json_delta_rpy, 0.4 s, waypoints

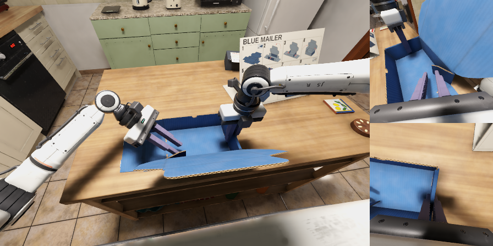R 417 -229 886, 0 0 -100, -2 -100 0, 9. L 395 -19 904, -31 -69 -65, -91 42 -1, 24. Base. Head -9 52. Camera 144 -11 1358, 61 -9 -78, -15 -99 0

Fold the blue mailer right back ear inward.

{"right": {"position": {"x": -0.9, "y": 0.6, "z": -1.8}, "rotation": {"roll": -0.1, "pitch": -0.1, "yaw": 0.0}, "grip": 0.00}, "left": {"position": {"x": -23.0, "y": -11.8, "z": -0.6}, "rotation": {"roll": -0.1, "pitch": 0.0, "yaw": 0.0}}, "base": {"forward": 0.0, "left": 0.1, "turn_left": 0.0}, "head": {"pan": 0.0, "tilt": -0.1}}
